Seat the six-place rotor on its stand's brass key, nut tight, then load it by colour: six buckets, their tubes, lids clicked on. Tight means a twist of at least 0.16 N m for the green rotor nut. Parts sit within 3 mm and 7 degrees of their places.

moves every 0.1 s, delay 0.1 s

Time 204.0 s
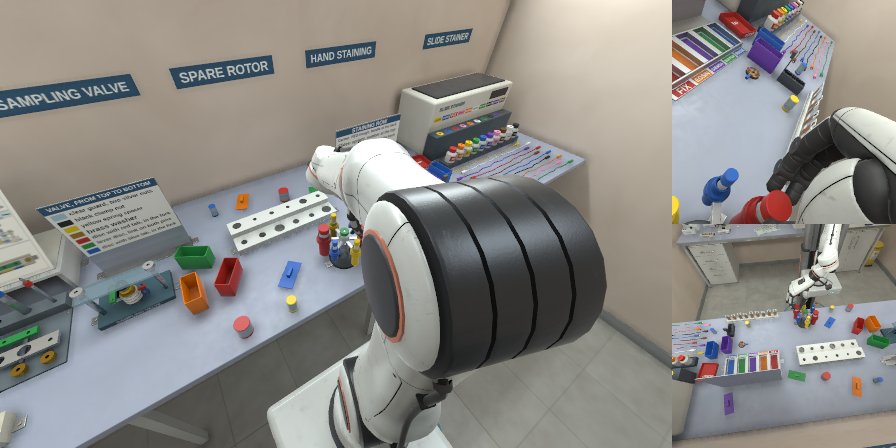C545 R522637388500600501585500552026t521541677i534589678m508588677r486561579l469560572e518531273 E468545

R502485500t500498500i500502500m500502500
R507476503500499500500t500495500i500507500m500507500r500499502l500499502
R514472508500497500500t500493500i500508500m500509500r500500505l500500504
R528483517500495500500t501496500r500498505l500498505
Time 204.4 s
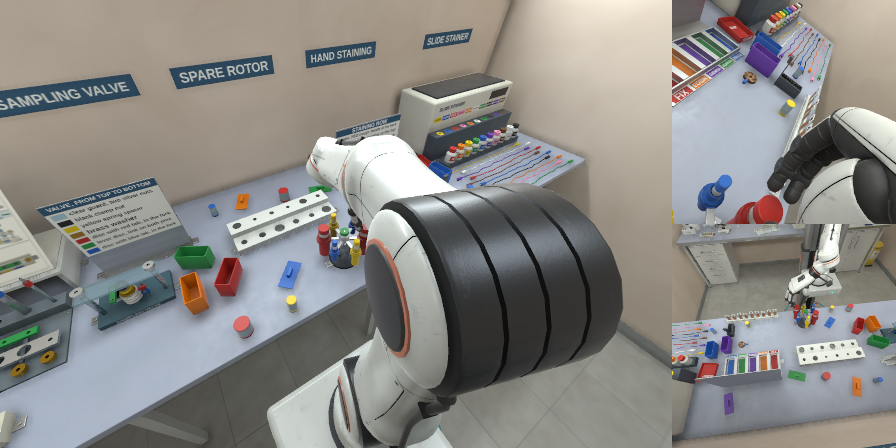C545 R524631388500600501585499553032t521538677i534593678m508591678r486561580l469559573e519531271 E468545

R540499524500493500500r500497509l501497508
R546507527500492500500
R546507527501491500500r500501505l501500503
R545507527501492499500r500500503l501500502
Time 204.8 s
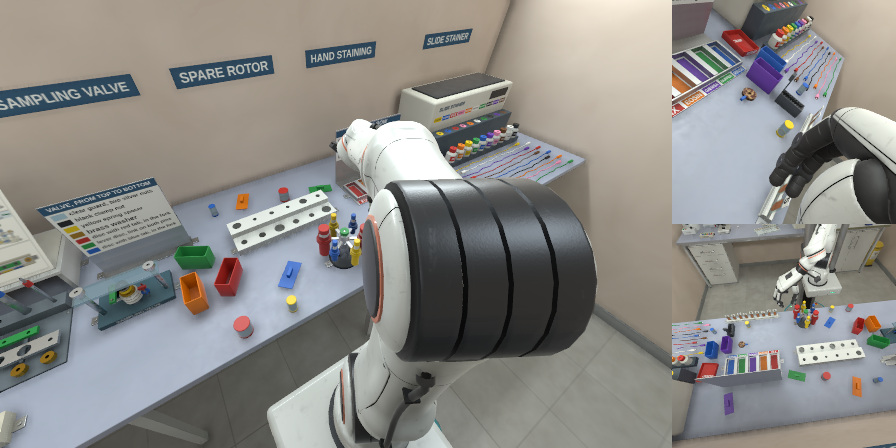C545 R539628397499600500579501561043t521534677i534599678m508598678r486558590l469556581e517531275 E468545

R546507527502492499500r500500503l501500502
R545507527502492499500r500499502
R545507526502492499500r500499501l500499501
R545509527502493499500r500499501
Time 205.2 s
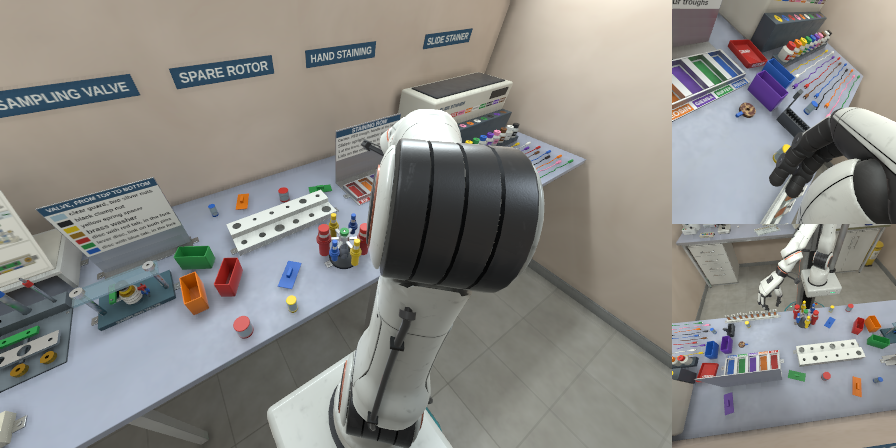C545 R558631409499600500570501571043t521534677i534599678m508598678r486558593l470556584e520532287 E468545

R545509527502493499500
R545510527501493498500
R543512527501494498500
R542517528501496499500
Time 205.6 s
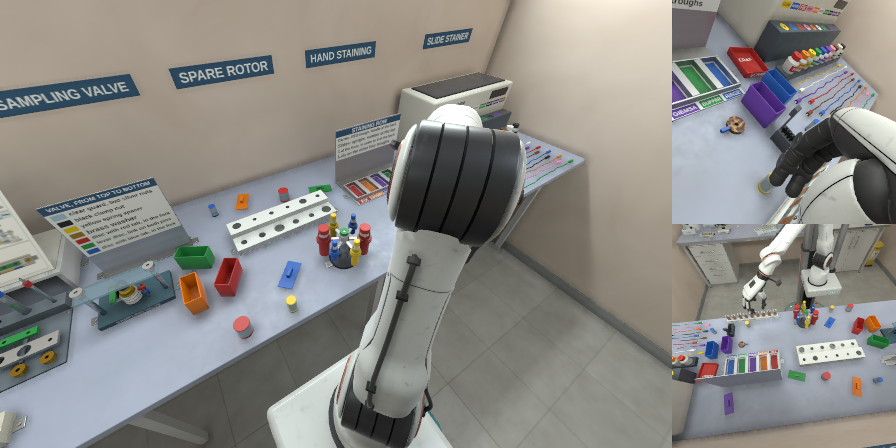C545 R577635421499600499562501579043t521534677i534599678m508598678r486557594l469555584e527535302 E468545

R537521527
R526528522502502499500
R515534516502505499500
R506529509
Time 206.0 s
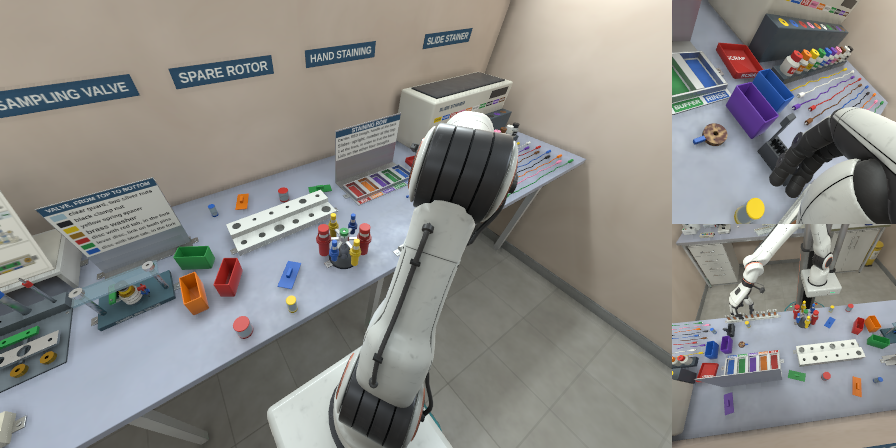C545 R593644433499600499559501580043t521534677i534599678m508598678r486557594l469555584e536543316 E468545

R501519503501502499500
R499508500
R499503499
hold
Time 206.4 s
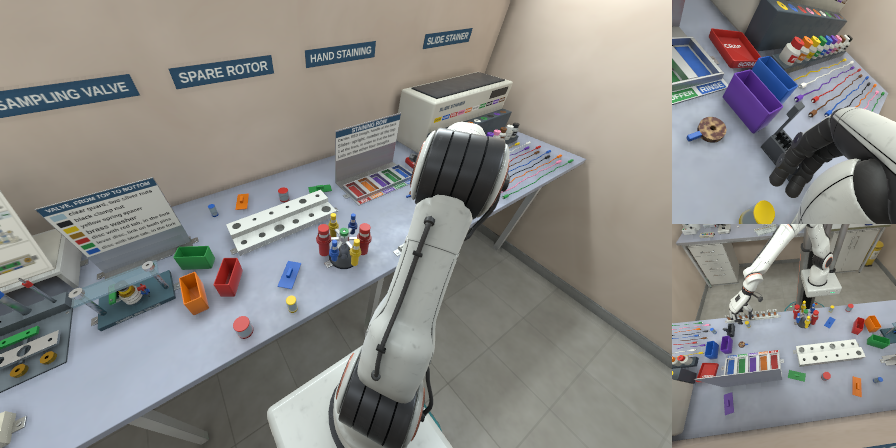C545 R595653435499600500563501578043t521534677i534599678m508598678r486557594l469555584e538546321 E468545

hold
hold
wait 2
R498499498
hold
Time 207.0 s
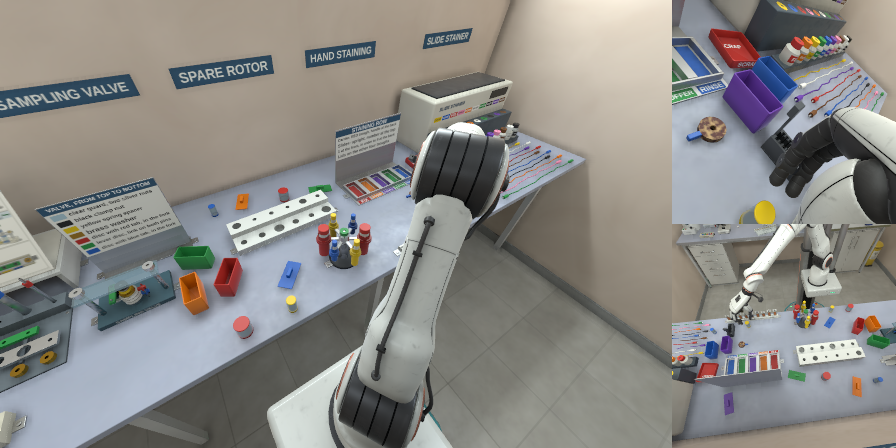C545 R595654436500600500562500578043t521534677i534599678m508598678r486557594l469555584e538546321 E468545

hold
hold
R499503500
R499508500
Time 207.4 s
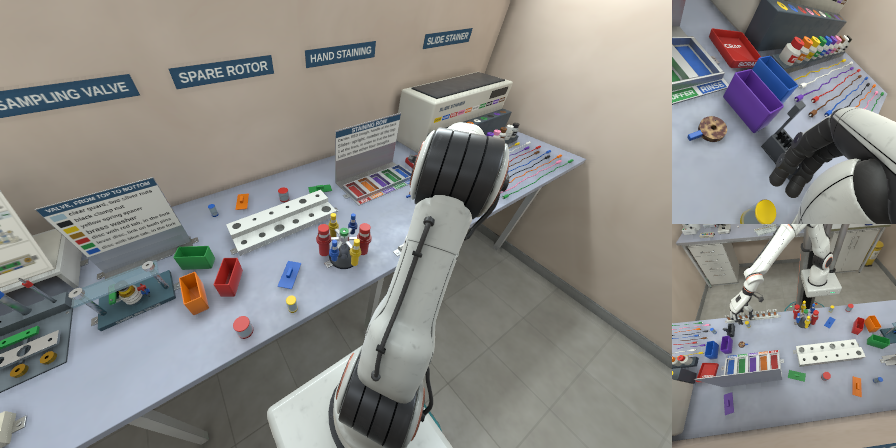C545 R595654435500600500563500578043t521534677i534599678m508598678r486557594l469555584e538546321 E468545

R499514499
R499517499
R499514499
R499510499
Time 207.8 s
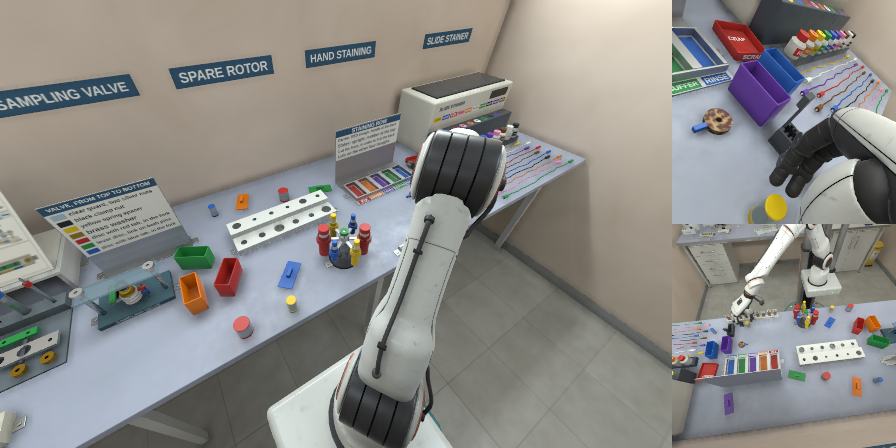C545 R594660435500600500563500578043t521534677i534599678m508598678r486557594l469555584e539548323 E468545

R500505499
hold
hold
R499498499
hold
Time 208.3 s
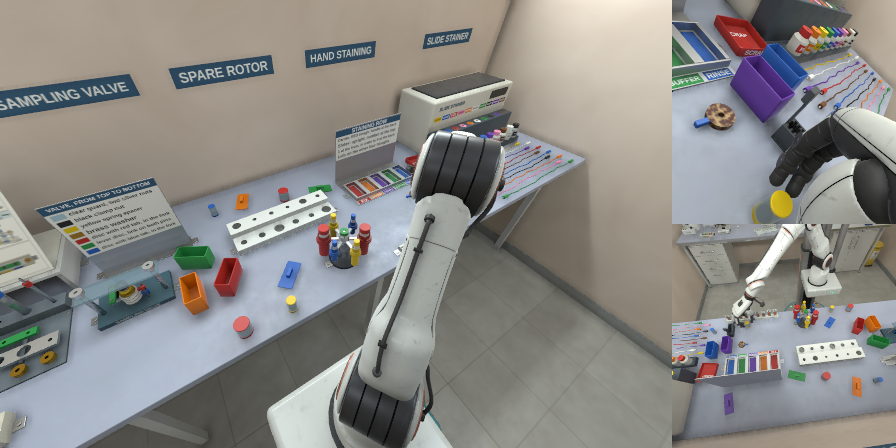C545 R594663435500600500562500578043t521534677i534599678m508598678r486557594l469555584e539549324 E468545

hold
Rt500505500i499494500m500496500
hold
Rt500505500i500493499m500496500
Rt500504500i500493499m500496500
Rt500504500m500496500
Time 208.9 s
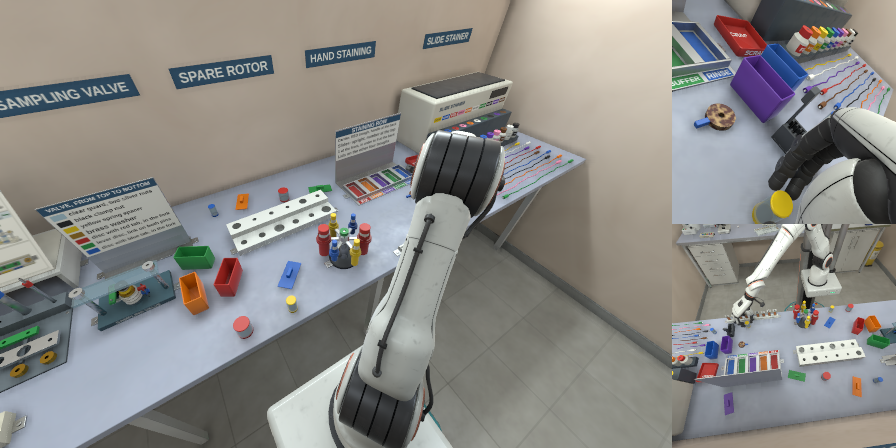C545 R594663435500600500562500578033t522539677i533593678m508595678r486557594l469555584e539549324 E468545

Rt500504500i500496500m500496500
Rt500504500i500497500m501496500
Rt500504500i500496500m501496500
Rt500499500i500501500m500496500
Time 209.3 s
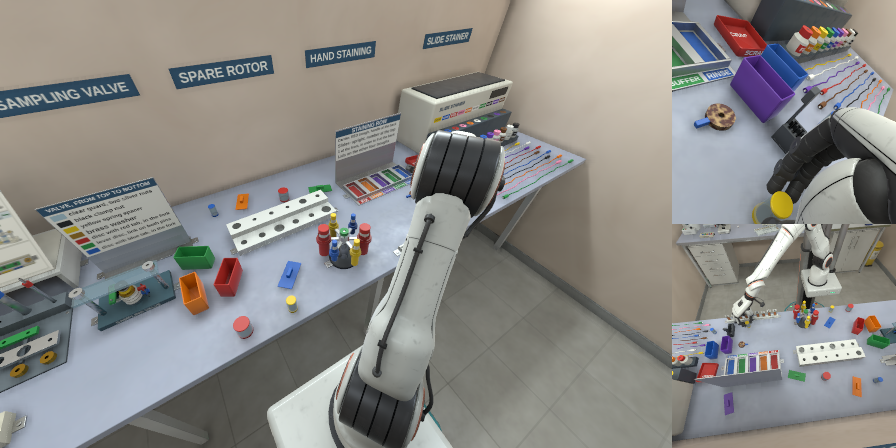C545 R594662435500600500562500578024t522543677i534587678m509590678r486557594l469555584e539549324 E468545

Rm500495500
Rt500508498i499497499m500498499r500500499
Rt501516496i499493498m500497498r500500496l501501496
R499496499t500512497i499495499m500499498l502501496
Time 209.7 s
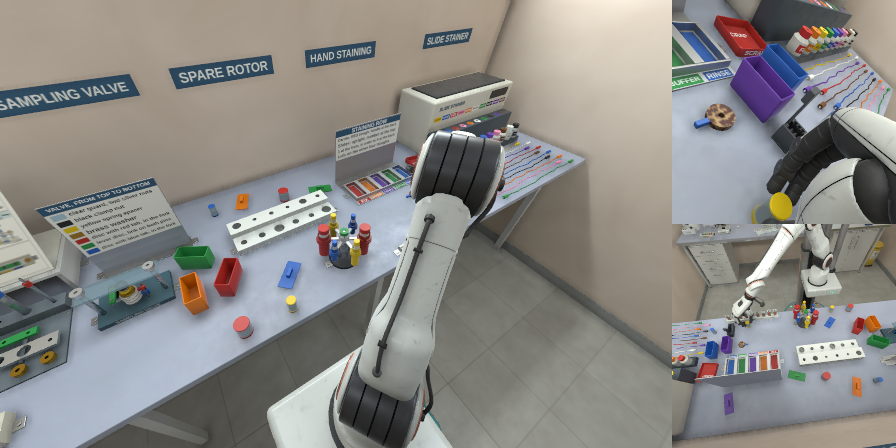C545 R594662436500600500562500578023t522542677i534587678m509586678r486557594l469555584e539549324 E468545

R499490499t501511497i499495499m499496498r500500496l502501496
R492483499500498500500t501512497i499494499m499494498r500500496l501501497
R479478498500494500500i499493498r500500496l500501497
R465477497500491500500r500501496l500500497
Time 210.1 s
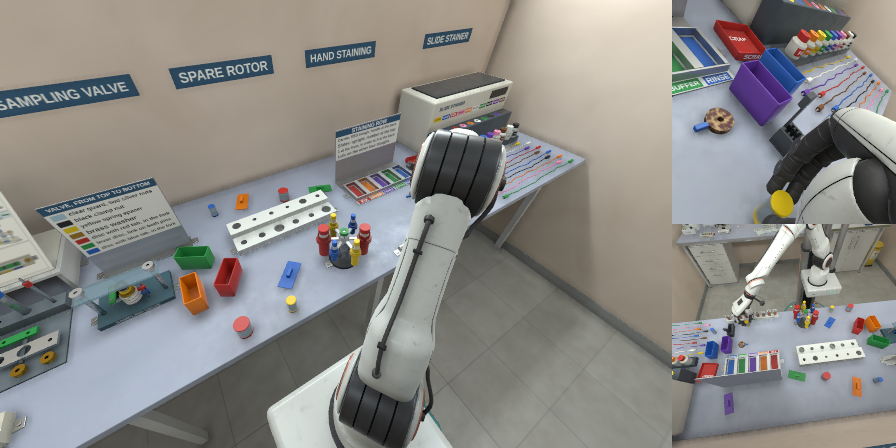C545 R593659435500600500562500579020t521546676i534587678m509588677r486557589l471557579e538547322 E468545

R456478497500489500500t502513497i499492498r500501496l500501497
R453481496500487500500t502515496i499492498m500493497r500501496l500501497
R451481496500486500500t502517495i498491497r499501496l500501497
R451480494499487501500t502518495m500492497l500501497
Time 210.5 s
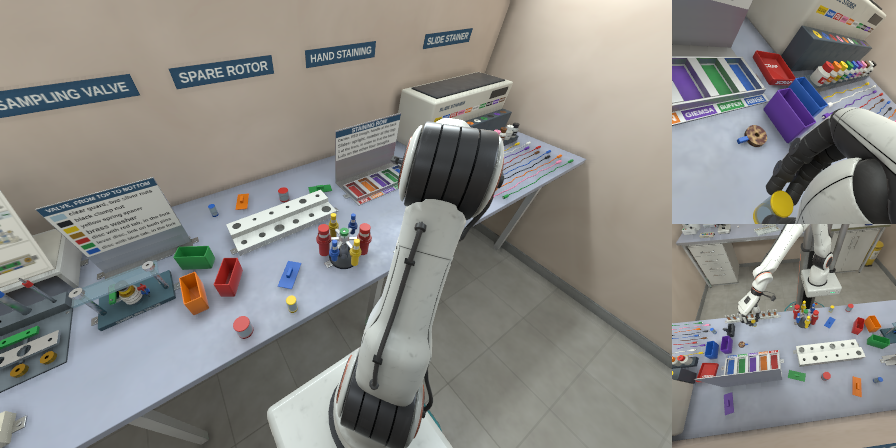C545 R576650434501600501548499588020t521546676i534586678m509587678r486558583l470558575e532541315 E468545

R451481492499487501500r499502498l500501498
R452482489500487501500
R452482486500487501500
R453482483499488502500r500502499
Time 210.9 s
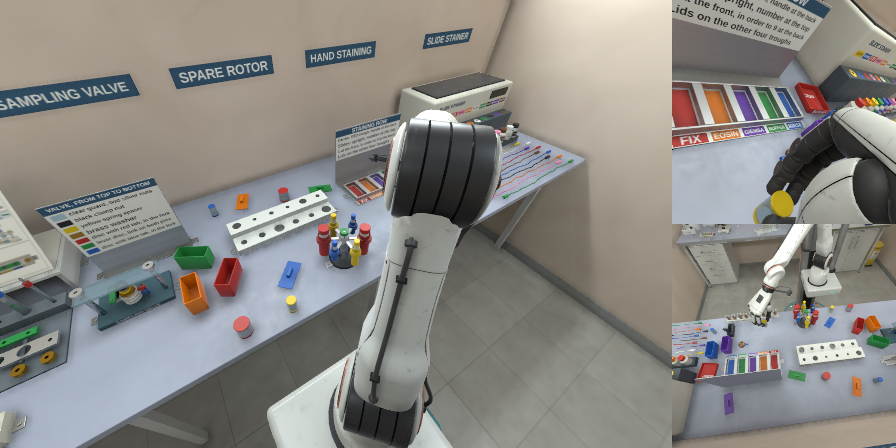C545 R555642431501600501530499595019t521546676i533586678m509587678r486559580l469559572e525537306 E468545

R454483481499488502500
R455483479499488501500
R456484477499489501500
R456484475499489502500
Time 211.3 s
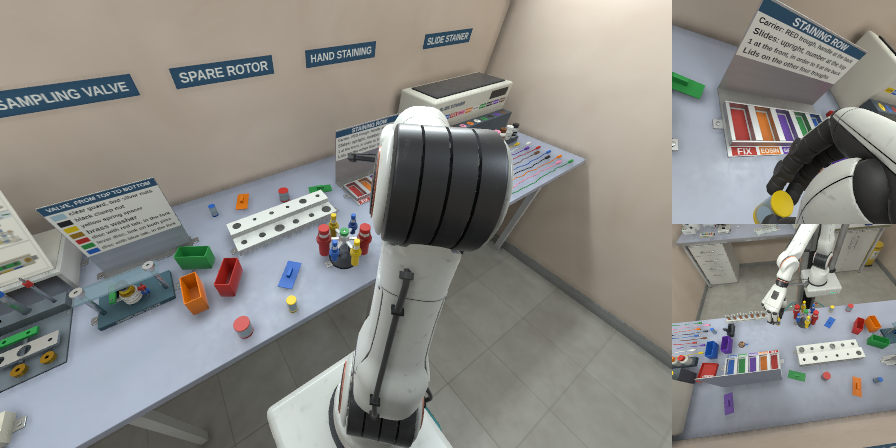C545 R535635423501600500512499599019t521546676i533586678m509587678r486561580l469559572e520533295 E468545

R457485473499489502500
R458485472500489501500
R458485472499489501500
R460485474499490501500
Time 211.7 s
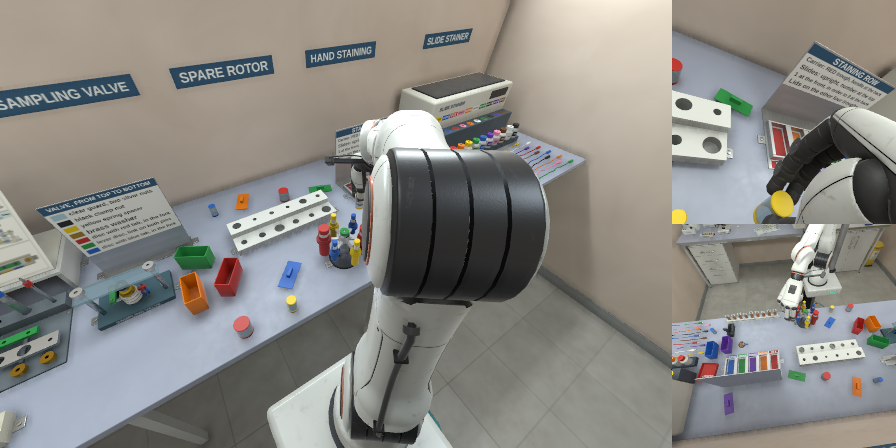C545 R516628412501600501496499600019t521546676i533586678m509587678r486561580l469559572e518531281 E468545

R462487476499491501500
R470490480499492501500
R480494487499495502500
R490498493499497502500
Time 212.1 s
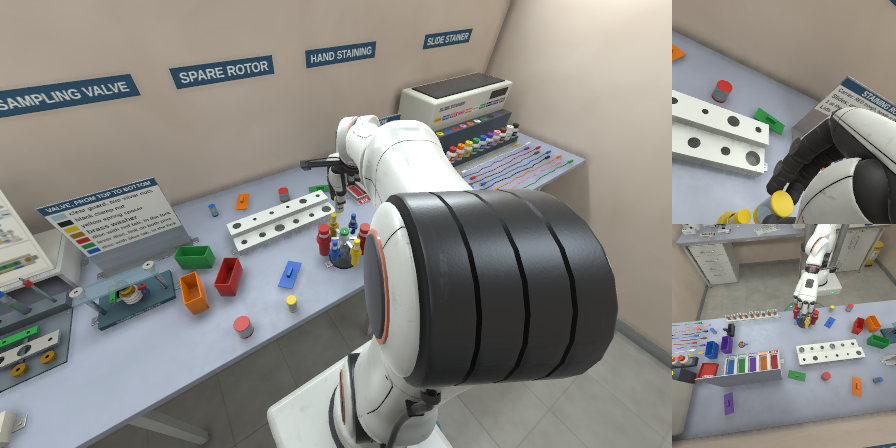C545 R501623402502600501483499598019t521546676i533586678m509587678r486561580l469559572e518531271 E468545

hold
Rt501514496m500493497
Rt501511497i499493498m500495498
hold
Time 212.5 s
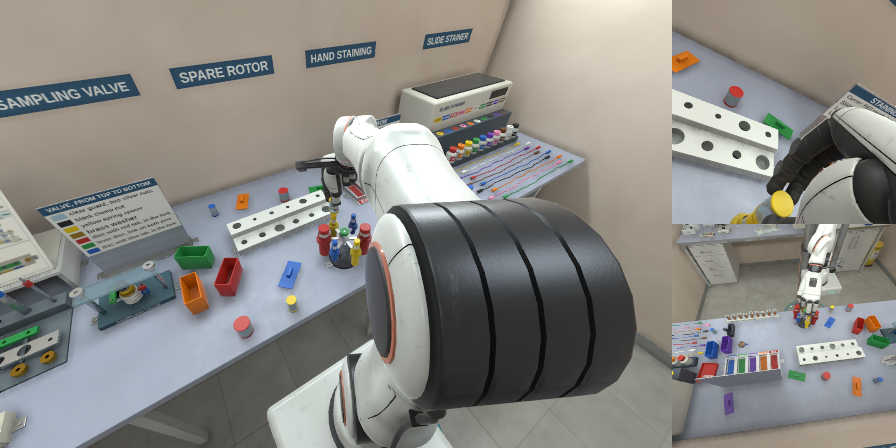C545 R498622400500600501480500598019t521546676i533586678m509587678r486561580l469559572e518531269 E468545

hold
hold
R500500500
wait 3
R501502500500500501500
R501506499501500503500
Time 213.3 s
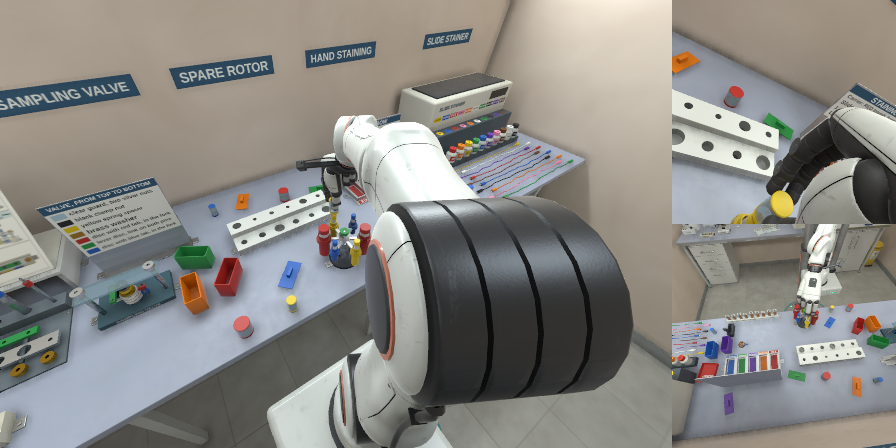C545 R498622401500600500480500598020t521546676i534586678m509587678r486561580l469559572e518531270 E468545

R501511499501500503500
R501514499501501502500t502513497i499492498m500494498
R500518499t502512497i499493498m500495498
R500520500
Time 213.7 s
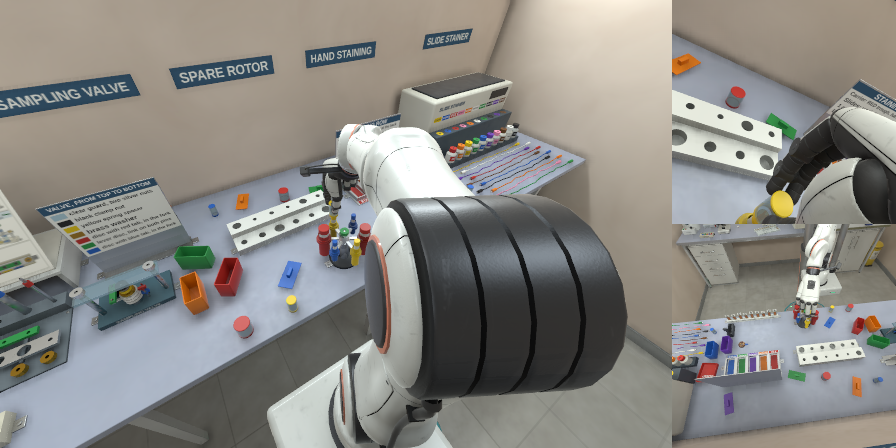C545 R498627400496600501480498598020t521545677i534586678m509587678r486561580l469559572e518531270 E468545

R501517500
R501511500
R501508499t502513496i498493497
R501508499
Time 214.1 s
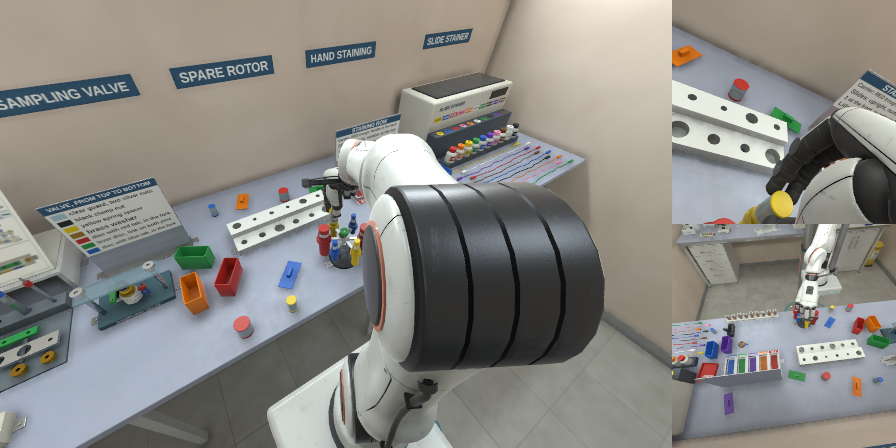C545 R498634401496600501481498598020t521545677i534586678m509587678r486561580l469559572e518531273 E468545

Rm499494498
Ri499492498
hold
R500500500
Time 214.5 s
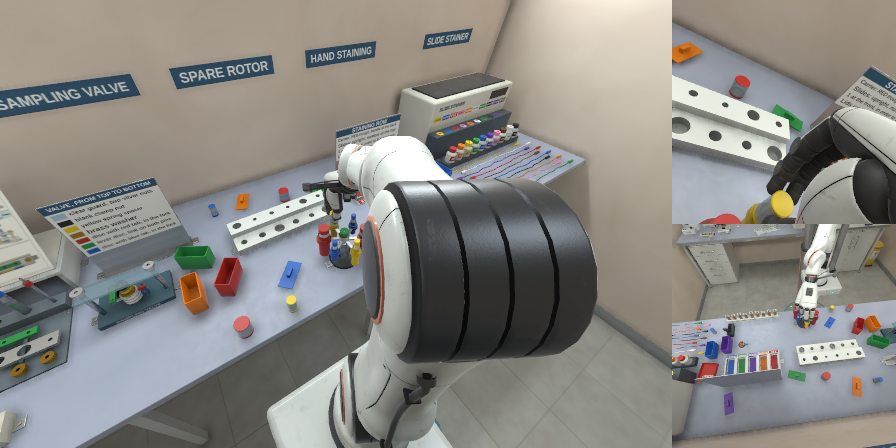C545 R498636400496600501481498598020t522546676i533586678m509587678r486561580l469559572e518531274 E468545

hold
Rt501516496i498491497m500493497
R500504500t502524492i497486495m500489495
R500508500t503526492
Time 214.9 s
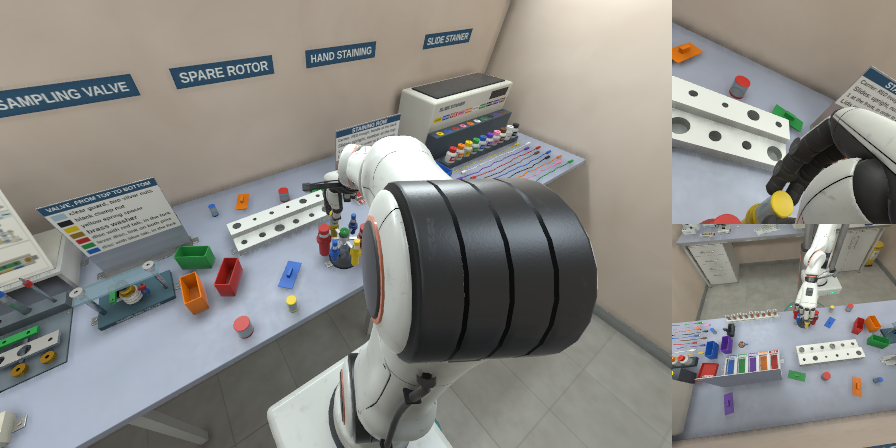C545 R498636400496600501481498598019t522546676i534586678m508587678r486561580l469559572e518531274 E468545

R500511499t503528491i497484495m500487495
R501514498t503532488i497483494m499486494
R501514498t504536486m499484493
R501512498
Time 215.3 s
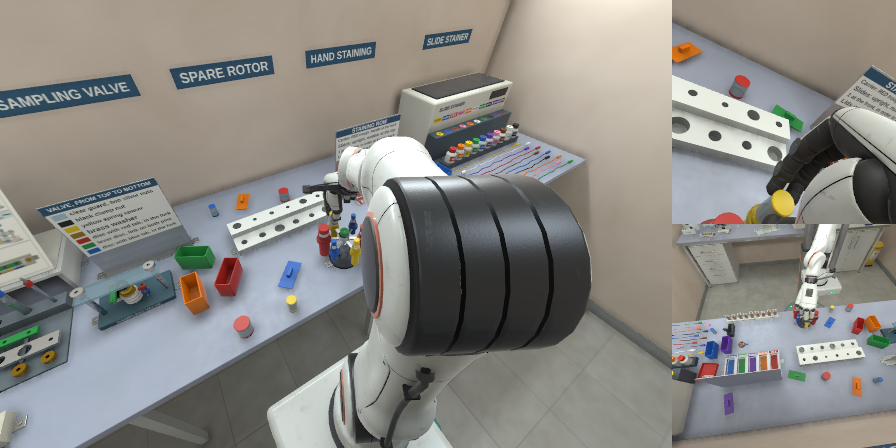C544 R498637401496600502481497598018t522546676i533586678m509586677r486561580l469559572e518531275 E468545

R500509498i497482494
R500506498
R500499499
R500493499
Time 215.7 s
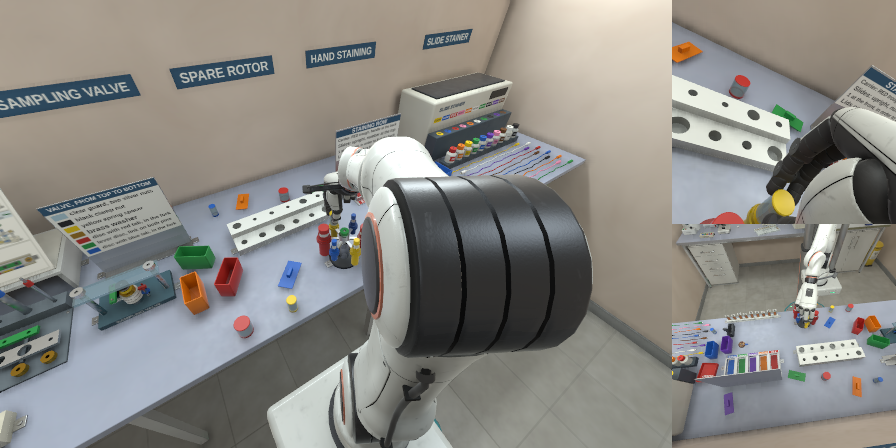C545 R498637401496600502481497598018t522547676i534586678m508586677r486561580l469559572e518531275 E468545

R500490499
R501490499t503529490i498485495m500487495r500501499
Rt502525492i498487496m500489496
R500498500
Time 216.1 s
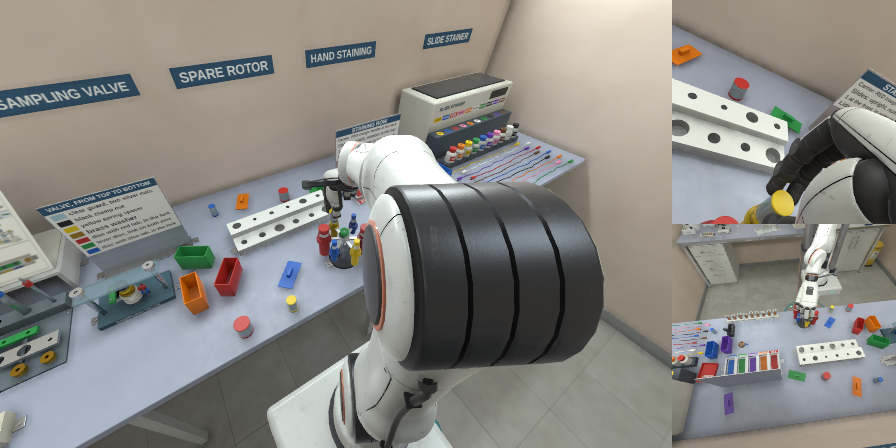C545 R498634400496600502481498598018t522547676i534586678m509587677r486561580l469559572e518531273 E468545

Rm499488495
hold
hold
R500503499
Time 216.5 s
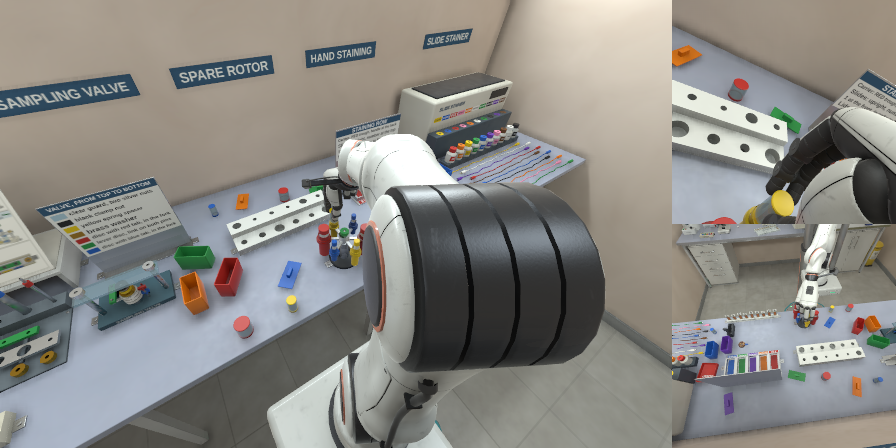C545 R498634400496600501481498598018t521547676i534586678m508587678r486562579l469559572e518531273 E468545

R500506499501499499500
R500507499
R501506499502500499500
Rt504527490i497486495m500487494
